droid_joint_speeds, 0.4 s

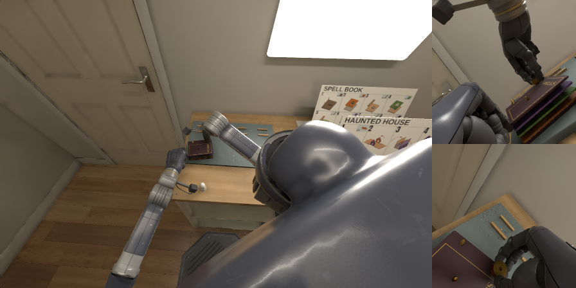R joints 75 36 -79 110 13 -85 42, 468 -328 71, 0 1 -100, 88 -48 0, 11, tips 13 35 123, 24 63 125, 6 59 124, -10 42 56, -21 41 52. L joints 2 19 -58 80 -7 -13 24, 471 -200 52, 43 -51 -74, -48 57 -67, 0, tips 21 -44 80, 17 -47 124, 6 -43 74, -10 -40 66, -22 -39 60. Torso joints 573. Base. Head -41 52. Camera 89 -51 628, 46 -41 -79, -66 -75 0

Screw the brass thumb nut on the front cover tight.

[-0.69, 0.01, 0.32, -0.23, -0.51, -0.75, 1.15, 1.00, 0.000, -0.019, 0.004, 0.001, 0.006, 0.001, 0.000, 0.009, 0.003, -0.001, 0.002, 0.003, -0.001, 0.000, 0.002, 0.00, 0.00, 0.00, 0.01, -0.01, -0.01, 0.00, 1.00, 0.000, 0.000, 0.000, 0.000, 0.000, 0.000, 0.000, 0.000, 0.000, 0.000, 0.000, 0.000, 0.000, 0.000, 0.000, -0.001, 0.000, 0.000, 0.000, 0.00, 0.00]
